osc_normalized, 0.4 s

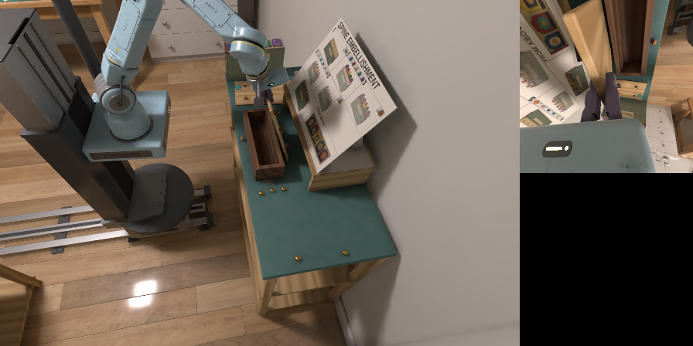R 567 -153 1050, 30 2 -95, -95 -8 -30, 7. Base. Camera 459 -832 1670, 8 55 -83, 99 -9 4

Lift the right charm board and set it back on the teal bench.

[0.030, 0.073, -0.043, -0.004, 0.034, -0.001, 0.99, 0.000, 0.000, 0.000]
